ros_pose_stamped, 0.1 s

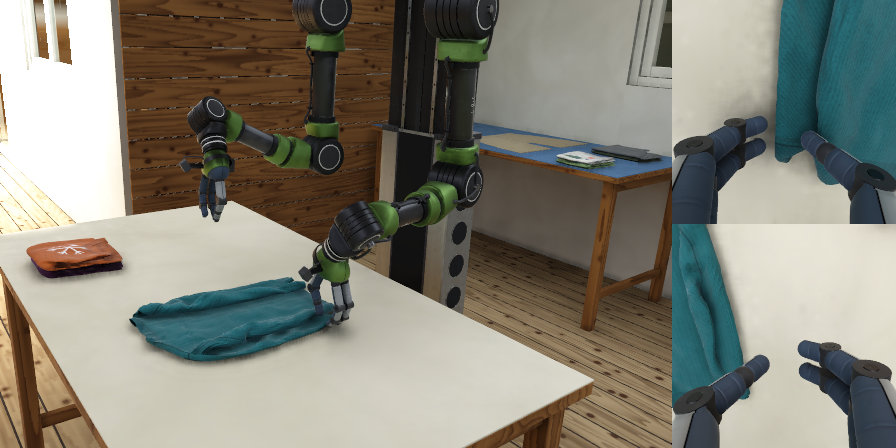R 427 -206 173, 9 -1 -100, -18 -98 -1, 26, tips 0 -22 145, 12 21 146, -12 21 146. L 382 168 30, 0 -7 -100, -4 -100 7, 31, tips 0 25 146, 12 -24 147, -12 -24 147. Base. Camera 1194 1069 609, -65 -70 -30, -74 67 3
right_pose: {position: {x: 0.4271, y: -0.2058, z: 0.1728}, orientation: {x: -0.995, y: 0.091, z: -0.044, w: 0.001}}
right_gripper: {position: 0.0262}
right_thumb: {thumb_x: 0.0000, thumb_y: -0.0222, thumb_z: 0.1453}
right_index: {index_x: 0.0115, index_y: 0.0212, index_z: 0.1463}
right_middle: {middle_x: -0.0115, middle_y: 0.0210, middle_z: 0.1462}
left_pose: {position: {x: 0.3824, y: 0.1677, z: 0.0301}, orientation: {x: 0.999, y: -0.018, z: -0.001, w: 0.035}}
left_gripper: {position: 0.0315}
left_thumb: {thumb_x: 0.0000, thumb_y: 0.0247, thumb_z: 0.1456}
left_index: {index_x: 0.0115, index_y: -0.0237, index_z: 0.1468}
left_middle: {middle_x: -0.0115, middle_y: -0.0240, middle_z: 0.1466}
base: {forward: 0.0000, left: 0.0000, turn_left: 0.000}

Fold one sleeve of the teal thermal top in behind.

right_pose: {position: {x: 0.4273, y: -0.2058, z: 0.1728}, orientation: {x: -0.995, y: 0.091, z: -0.044, w: 0.000}}
right_gripper: {position: 0.0266}
right_thumb: {thumb_x: 0.0000, thumb_y: -0.0221, thumb_z: 0.1453}
right_index: {index_x: 0.0115, index_y: 0.0211, index_z: 0.1464}
right_middle: {middle_x: -0.0115, middle_y: 0.0208, middle_z: 0.1462}
left_pose: {position: {x: 0.3826, y: 0.1684, z: 0.0276}, orientation: {x: 0.999, y: -0.018, z: -0.001, w: 0.035}}
left_gripper: {position: 0.0313}
left_thumb: {thumb_x: 0.0000, thumb_y: 0.0245, thumb_z: 0.1455}
left_index: {index_x: 0.0115, index_y: -0.0238, index_z: 0.1468}
left_middle: {middle_x: -0.0115, middle_y: -0.0241, middle_z: 0.1465}
base: {forward: 0.0001, left: 0.0000, turn_left: 0.000}
